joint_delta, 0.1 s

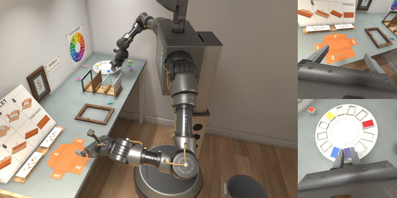R joints 61 75 -101 108 -40 -53 -24, 433 -584 41, 41 -45 -80, -74 -67 0, 21. L joints 0 56 -3 113 -48 -6 -127, 498 342 141, 61 -58 -54, -70 -72 -2, 110. Torso joints 797. Base. Camera 288 1065 961, -8 -79 -61, -100 8 3

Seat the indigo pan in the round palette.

R495497498496511499495494
